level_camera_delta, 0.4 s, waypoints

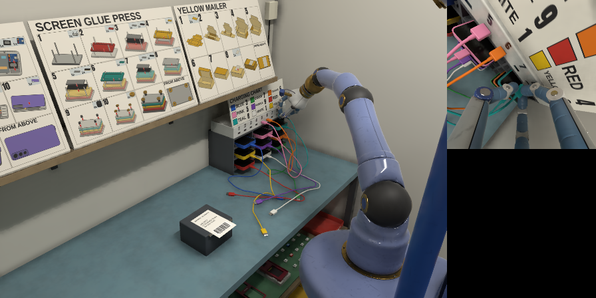R 248 571 1473, -50 76 42, 34 -27 90, 9, tips 0 -15 146, 7 4 142, -12 9 146. Base. Camera 759, 0 45 89, 100 0 0

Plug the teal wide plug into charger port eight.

R500501499500500500491t501504498i504503502m503492498 B500500500
